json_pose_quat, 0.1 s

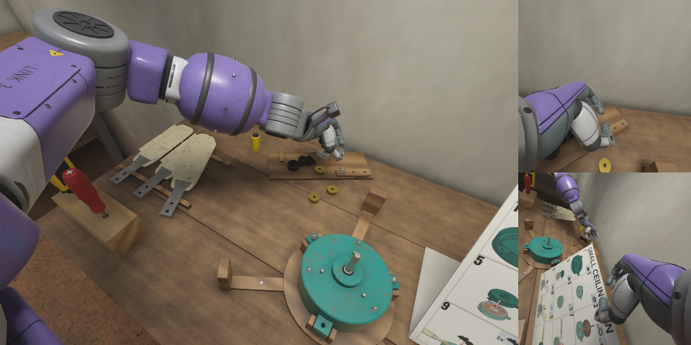R 463 -332 322, 0 0 -100, 61 79 0, 16, tips 17 25 106, 17 69 108, 6 44 74, -10 40 66. L 638 111 95, 19 -62 -76, -95 -31 2, 10, tips 18 -29 106, 18 -65 107, 6 -43 74, -10 -40 66. Base. Head 32 47. Camera 161 43 491, 58 36 -73, 53 -85 0
{"right": {"position": [0.463, -0.332, 0.322], "rotation": [0.002, 0.322, 0.947, 0.002], "gripper": 0.016, "thumb": [0.017, 0.025, 0.106], "index": [0.017, 0.069, 0.108], "middle": [0.006, 0.044, 0.074], "ring": [-0.010, 0.040, 0.066]}, "left": {"position": [0.638, 0.111, 0.095], "rotation": [0.208, 0.762, -0.550, 0.272], "gripper": 0.010, "thumb": [0.018, -0.029, 0.106], "index": [0.018, -0.065, 0.107], "middle": [0.006, -0.043, 0.074], "ring": [-0.010, -0.040, 0.066]}, "base": [0.000, 0.000, 0.000], "head": [0.564, 0.820]}

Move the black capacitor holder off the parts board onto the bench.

{"right": {"middle": [0.006, 0.043, 0.074]}, "left": {"position": [0.657, 0.138, 0.096], "rotation": [0.142, 0.840, -0.470, 0.232], "gripper": 0.011}}
